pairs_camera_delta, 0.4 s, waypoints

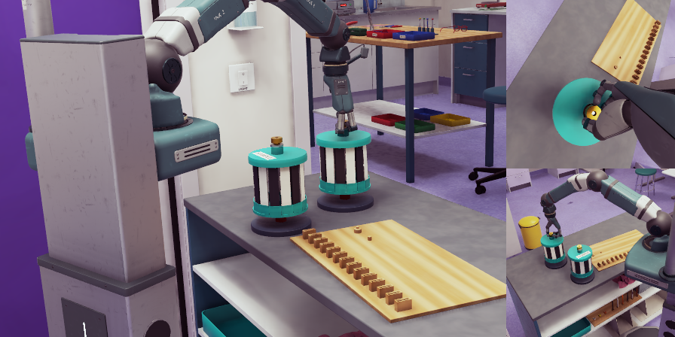R 227 -120 2018, -2 62 78, 13 78 -62, 12, tips 17 48 120, 27 76 93, 2 73 100. Base. Camera 628, -6 -97 -25

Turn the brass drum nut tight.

position x=+0 y=+1 z=+0 rotation rx=+0.1 ry=+0.2 rz=+0.0 grip=+26 thumb thumb_x=+1 thumb_y=-30 thumb_z=+3 index index_x=+0 index_y=-1 index_z=+0 middle middle_x=+0 middle_y=-1 middle_z=+0 | base forward=+0 left=+0 turn_left=+0.0
